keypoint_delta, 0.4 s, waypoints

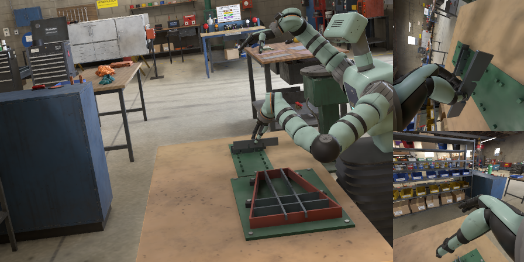R 187 214 1968, -57 67 -48, -71 -10 69, 81, tips 13 -10 103, 18 89 104, 3 90 105. L 160 546 1833, -45 89 0, 2 1 -100, 1, tips 13 -33 104, 19 -46 106, 4 -47 105. Base. Camera 646, -3 25 97, 99 13 0

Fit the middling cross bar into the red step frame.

R501500499499500501499500501 L515500353502501504502501495t502484493i498511495m500505498 B500500500
